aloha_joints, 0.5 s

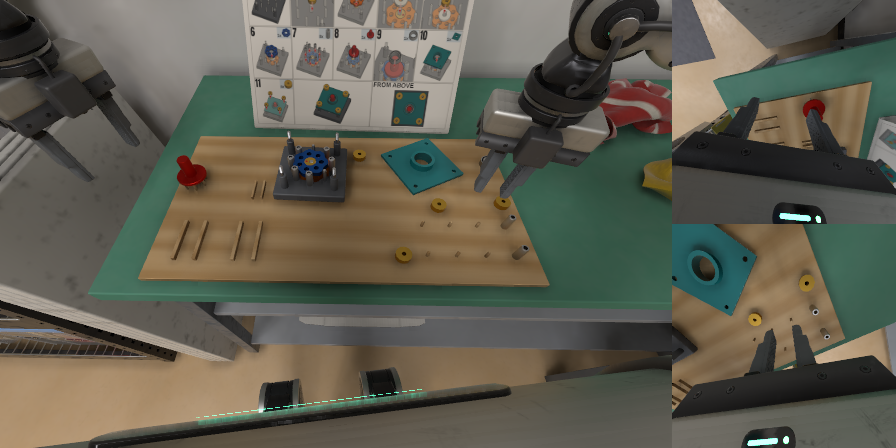R joints 100 68 -97 126 -86 89 -98, 351 -258 96, 1 1 -100, -42 -91 -1, 24. L joints 103 58 -97 103 98 -93 103, 438 276 127, 0 0 -100, 85 -53 0, 67. Torso joints 380. Base. Head -6 56. Camera 111 -8 391, 56 -6 -83, -11 -99 0
[1.802, 1.014, -1.695, 1.803, 1.702, -1.617, 1.794, 0.61, 1.752, 1.189, -1.697, 2.195, -1.495, 1.557, -1.712, 0.22, 0.380, 0.000, 0.000, 0.000, -0.106, 0.977]

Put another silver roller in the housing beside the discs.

[1.802, 1.014, -1.695, 1.803, 1.702, -1.617, 1.795, 0.61, 1.676, 1.382, -1.738, 2.226, -1.596, 1.507, -1.869, 0.22, 0.380, 0.000, 0.000, 0.000, -0.107, 0.977]
